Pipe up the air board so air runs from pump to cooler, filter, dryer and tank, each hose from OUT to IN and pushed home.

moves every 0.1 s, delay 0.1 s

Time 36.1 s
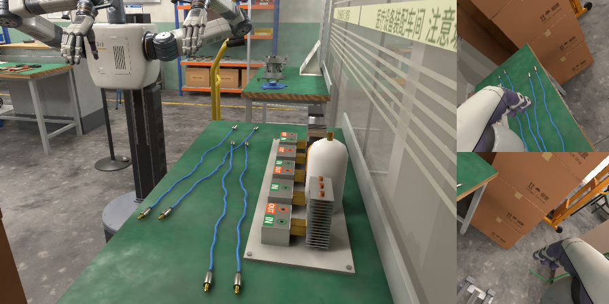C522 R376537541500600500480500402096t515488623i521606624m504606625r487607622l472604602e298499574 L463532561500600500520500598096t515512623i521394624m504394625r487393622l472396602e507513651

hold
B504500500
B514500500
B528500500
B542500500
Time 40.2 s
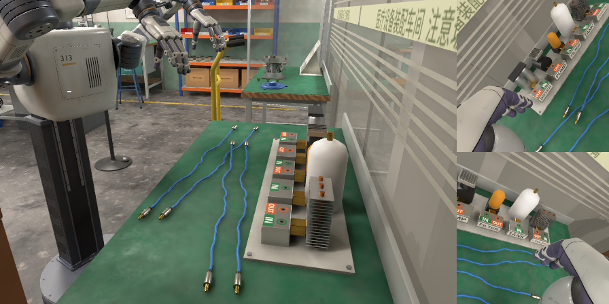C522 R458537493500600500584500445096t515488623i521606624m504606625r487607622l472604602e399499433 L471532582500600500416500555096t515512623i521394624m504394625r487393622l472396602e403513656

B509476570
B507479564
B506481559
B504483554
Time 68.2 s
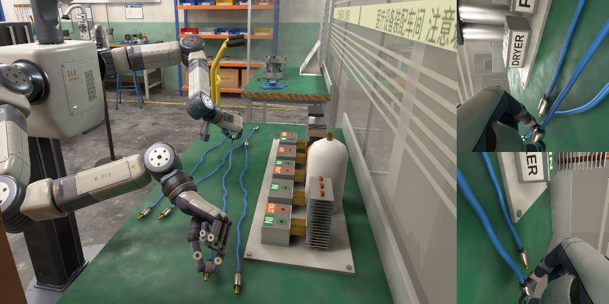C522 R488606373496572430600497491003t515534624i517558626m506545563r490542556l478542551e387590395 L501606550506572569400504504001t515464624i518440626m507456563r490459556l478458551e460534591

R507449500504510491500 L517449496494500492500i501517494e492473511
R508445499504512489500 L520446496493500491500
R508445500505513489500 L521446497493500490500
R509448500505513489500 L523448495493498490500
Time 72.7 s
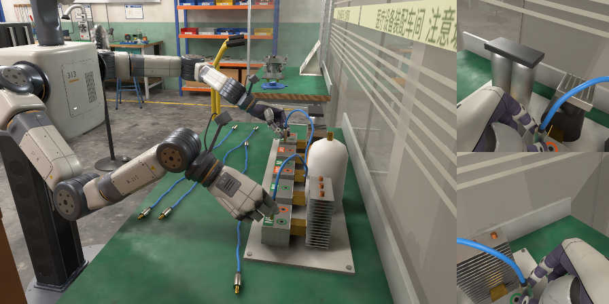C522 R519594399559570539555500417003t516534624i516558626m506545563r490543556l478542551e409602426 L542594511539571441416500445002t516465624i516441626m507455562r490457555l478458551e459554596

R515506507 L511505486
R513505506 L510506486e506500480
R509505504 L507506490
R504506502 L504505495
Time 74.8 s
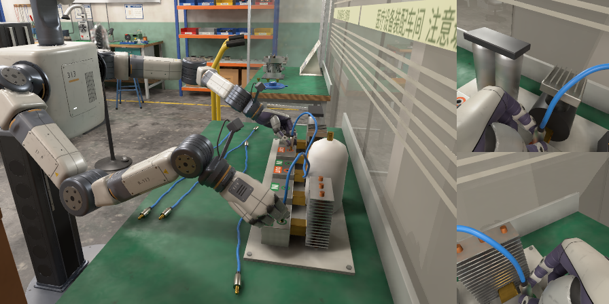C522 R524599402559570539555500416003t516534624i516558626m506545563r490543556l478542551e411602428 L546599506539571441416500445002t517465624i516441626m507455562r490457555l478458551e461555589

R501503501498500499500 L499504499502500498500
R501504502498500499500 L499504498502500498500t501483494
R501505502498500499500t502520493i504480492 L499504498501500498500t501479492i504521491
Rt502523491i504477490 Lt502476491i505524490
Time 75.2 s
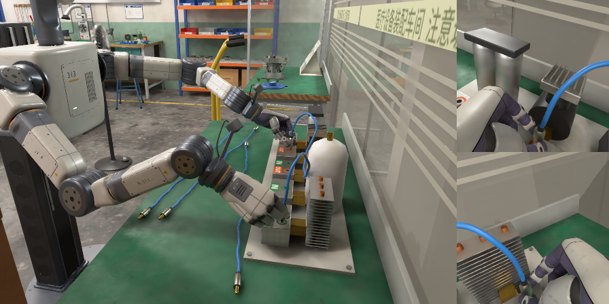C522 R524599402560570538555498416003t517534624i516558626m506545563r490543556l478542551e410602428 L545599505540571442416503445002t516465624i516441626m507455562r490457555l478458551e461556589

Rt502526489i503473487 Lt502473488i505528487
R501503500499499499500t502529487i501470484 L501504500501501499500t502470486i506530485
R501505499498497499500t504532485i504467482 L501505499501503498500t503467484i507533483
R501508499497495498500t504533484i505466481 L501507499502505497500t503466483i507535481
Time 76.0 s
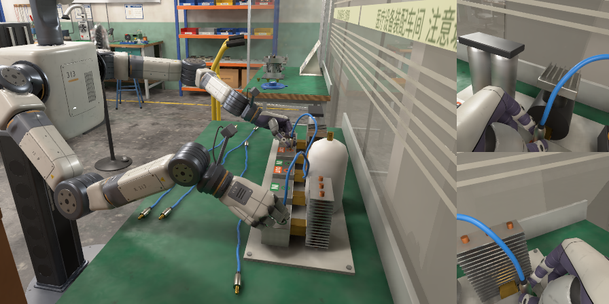C522 R524600402561570538562489422001t517535624i516558626m506545563r490543556l478542551e408604426 L545600505541570441413511452000t519463624i516441626m507455562r490457555l478458551e460558591

L501509499
L501509498501501501500
hold
hold
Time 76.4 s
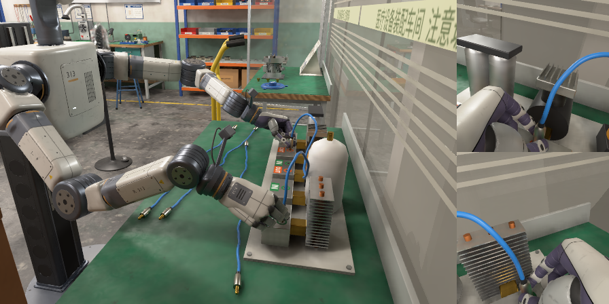C522 R524600402560570539563488423001t517535624i516558626m506545563r490543556l478542551e408604426 L545601505541570441412512454000t519463624i516441626m507455562r490457555l478458551e460558591

hold
R502508500
R502508500500500500500
R502509500499500500500 L501507498501500500500t497467484
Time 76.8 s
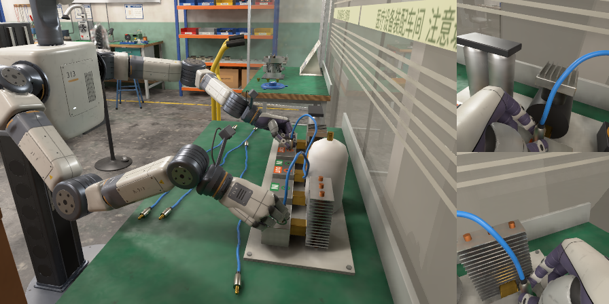C522 R524601402560570539563488423001t517535624i516558626m506545563r490543556l478542551e407604426 L545601505540570441412512454001t519463624i516441626m507455562r490457555l478458551e460558591

R502510500499500500500 L501508498501500499500
R502511500499500500500t501532484i507466481 L501508498501500499500
hold
hold
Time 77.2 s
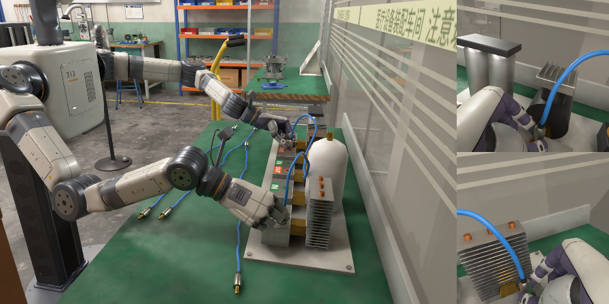C522 R524601402562569538563486423001t518536624i516558626m506545563r490543556l478542551e407605426 L545601505542569441412514454001t518463624i516441626m507455562r490457555l478458551e460558591

hold
R502508500 L502507499
R502505500t500524490i505473488 L501505499t497475489i505528487
R501502500500500501500t500509497i502490497 L501502500t499491497i502510497
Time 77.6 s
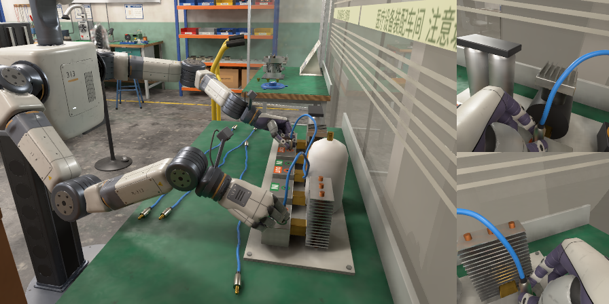C522 R524601402562569538563486423001t518535624i516558626m506545563r490543556l478542551e407605426 L545601505542570441412514454001t518464624i516441626m507455562r490457555l478458551e460558591

R501498501t500499500i500501500 L501498500500499500500t500501500i500499500
R501495501501501501500t500497500i500503500 L502494500499498501500t500503500i499497500
R501491501502502502500t500496500i499504500 L501490500499498502500t500504500i499496500e501492499
R501489501502503502500 L501488500499498502500e501489499
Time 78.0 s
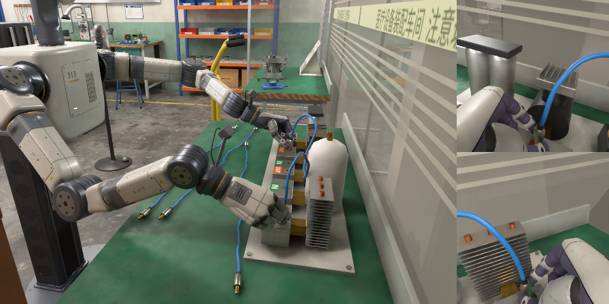C522 R524600402561570538562488423006t517533624i516561626m506545563r490543556l478542551e407605426 L545600505542570442413513453005t518467624i516438626m507455562r490457555l478458551e460558592

R500490500501503502500 L500489500499498502500
R500493500501502502500t499500500i500501499m500498503r500498504l501498502 L500492499499497502500t499501500m500500502r500501502l500501501
R501495500t498500500m500499504r500499504l500499503 L501494499500498502500t498501500i500500499m500501507r500502506l501502505
R501497500501501501500m500499507r500498507l501498506 Li500501499m500501505r500502504l500502504
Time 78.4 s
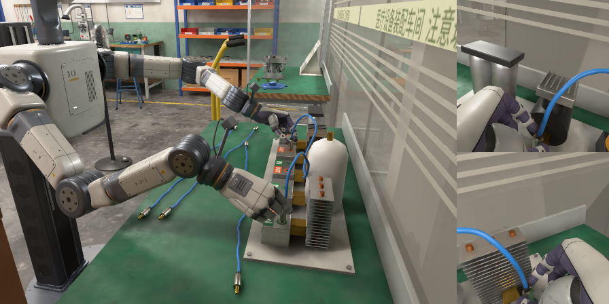C522 R524596402560571537560491420008t517531624i516563625m506544565r490541559l479541553e409602427 L545596505542570442414510450008t517469624i515436626m507456564r490458558l478459552e461554591

Rl500500504 Lt498501500m500501507r500501507l501502506
Rt499499501r500500504l500499502 Lm500499504
Rm500500502r500500502l500500502 Lm499499504r500501504l501501504
Rm500500502r500500502 L500500500m499500502r500500502
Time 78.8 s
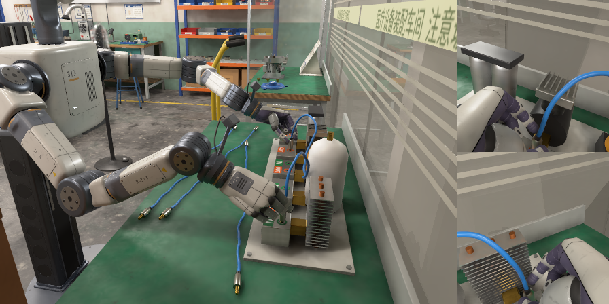C522 R524595402560571537559492420009t516530624i516564625m506544570r490541564l478540557e410601427 L545596505541571443414509450009t516470624i515436625m507456571r490459564l479461558e461554591

Ri500499500m500500502 Lm500500502r500500502l500500501
Rm500500502r500500502l500500501 Lm500500502
Rm500500502 L500499500m500500502
Rm500500502
Rl501499501
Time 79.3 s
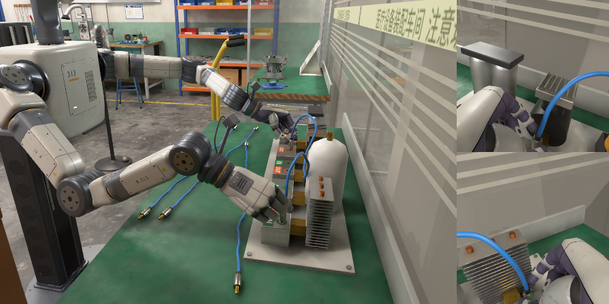C522 R524596402560571537559491420009t515530625i516563625m507543574r490541566l479539559e410601427 L545595505541571443414509450009t516470624i515436625m506456574r490459566l479461559e461554591

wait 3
L501500501
hold
hold
L501500500
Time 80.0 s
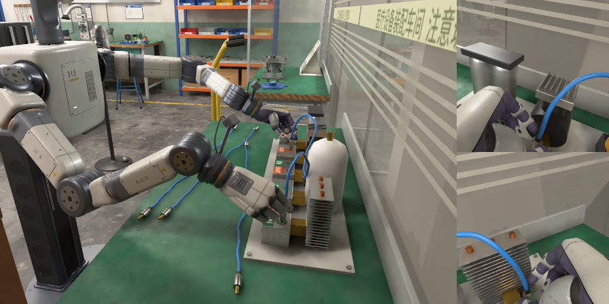C522 R524596402560571537559491420009t515530625i516563625m507543574r490541566l479539559e410602427 L546595506541571443414509450009t516470624i515436625m506456574r490459566l479461559e461554591

Rt500506500i500495500 Lt499496500i500505500
hold
Rt500506500i500495500 Lt500496500
Rt500504500i501495500 Lt500501500i501505500
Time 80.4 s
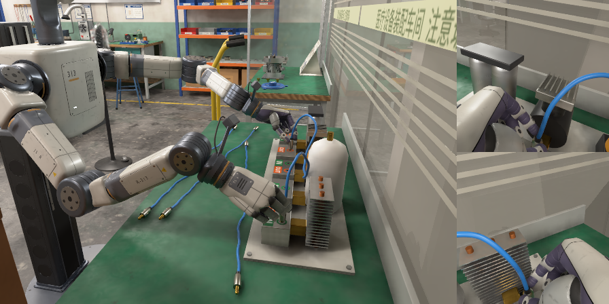C522 R524595402560571537559491420002t515534625i516559626m507543574r490541566l479539559e410602427 L546595505541571443414509450004t515467624i516441625m506456574r490459566l479461559e461554591

Rt500501499 Li501505500
Rt500506498i501496498r500500499 Li501505500
Rt500510497i501492497m500500497r500500497l500500498 Lt500495499i500503499r500500499
Lt500493499i500503498m500500497r500500497l501499498
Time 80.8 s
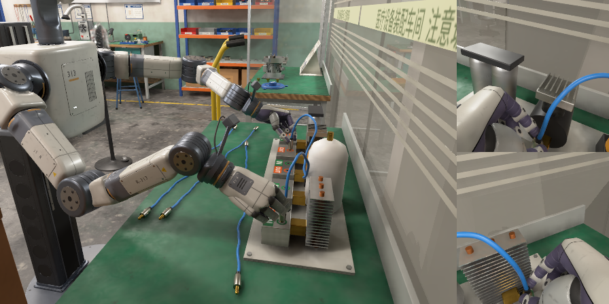C522 R524595402560571537559492420000t515536625i516557625m507543573r490541566l479539559e410601427 L546595506541571443414509450003t515469624i516444626m506456574r490459566l479461559e461554591

R500502501t500510497i501492497m500500497r500500497l501500497 L500502499
R501505501m500500497r500500497 L500506499t500493498i501505498m500500497r500500497l501500497
R502508500m500500497r500500497l501501497 L501508499i501506498m500500497r500500497l500500498
R502511500t501510497i502490497m500500497r500500497 L501511500i501508498m500500497r500500497l500500498
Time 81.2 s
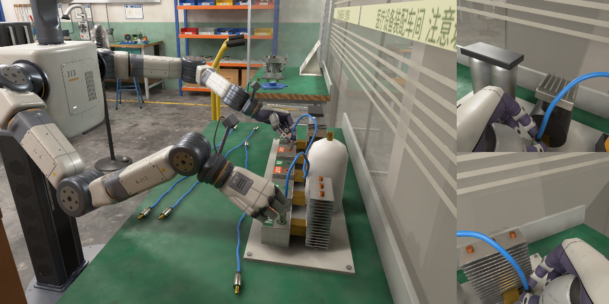C522 R524596402561570537559491420000t516537624i516558625m507544570r490540562l480539556e410602427 L546596505542570442414510450001t516466624i516443625m506456571r490459563l479461557e461554590

R502512500t500511497m500500497r500500497l500500498 L502512499t499493498i501509497m500500497r500500497l500500498
R502512500t499507498i501493498m500500497r500500497l500500498 L502511499500500501500t499492498m500500497r500500497l500499498
Rm500501498r499501498l500501499 Lt499490498i502510497m500500497l501499498
Rl500501500 L501511499t499489497i502511496m500500497r500499497l500499498
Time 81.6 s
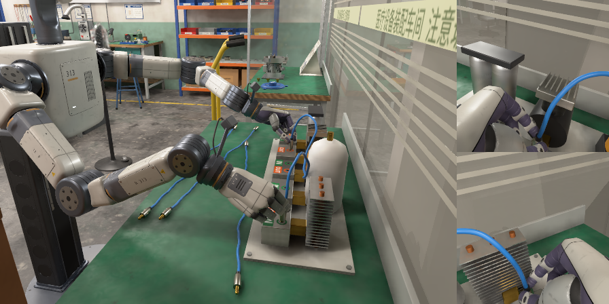C522 R524596402561570537559490420000t517537624i516558626m507544566r490540559l479540553e409602427 L546596505542570442414510450001t517466624i516444625m506456567r490460559l479460554e461555590

Lm500500497l500499498
Lt498489497m500500497
R502509500m500499501r500501501 Lm500499498r499499499l500499499
R502507500
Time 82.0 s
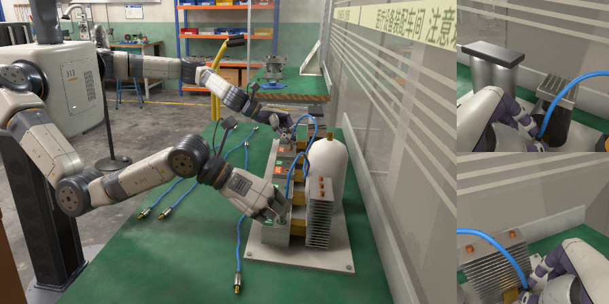C522 R524596403561570537559490420000t517537624i516558626m507544566r490541559l479540553e409602427 L546596505542569442414510450001t517465624i517443625m506455563r490459557l478459552e461556590

R501504500t498503498i500495498m500500502r500500502l501500502
R501502500t498497499i499501499m500498504r500499504l501499504 Lt497490496r500499499l500500499
R501501500t498494500i499505500m499500507r500499505l500499503
Rt499494500r500499505l500500503
